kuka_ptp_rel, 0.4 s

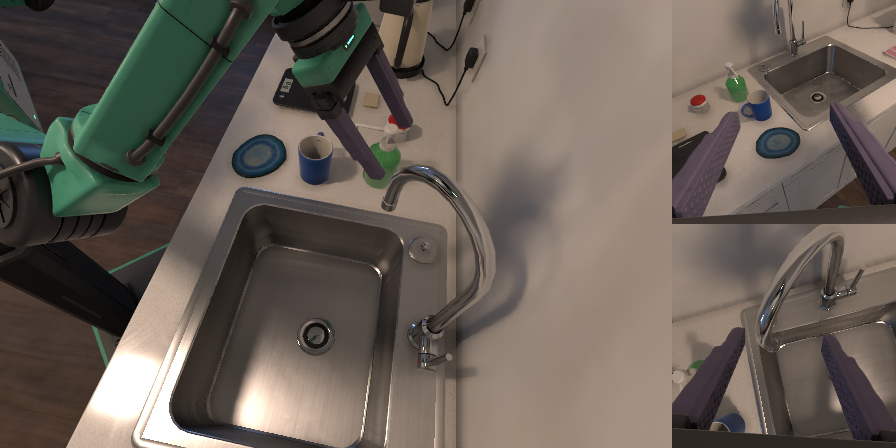R joints 101 70 -53 67 -128 103 46, 493 -530 1297, 41 -40 -82, -86 -46 -21, 68. L joints 38 46 5 116 -69 88 -24, 363 97 1321, 24 -89 -38, -97 -25 -2, 80. Torso joints 849. Camera 264 -718 1581, 34 39 -85, 82 -56 7

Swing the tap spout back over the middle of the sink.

R: PTP_REL {A1 4.39, A2 -14.17, A3 -1.82, A4 -18.98, A5 -10.81, A6 1.98, A7 9.49}
R: GRIP(59.0)
L: PTP_REL {A1 0.80, A2 0.13, A3 -0.37, A4 -0.23, A5 0.14, A6 0.03, A7 0.35}
SET_torso({t1 -2.5})
